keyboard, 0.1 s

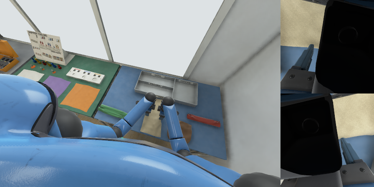R 177 835 300, 0 100 0, 29 0 96, 70. L 68 839 333, 0 100 0, -29 1 -96, 70. Base. Camera 898, 0 86 51, 100 0 0

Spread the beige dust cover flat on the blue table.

R> f1 L> d1 f5
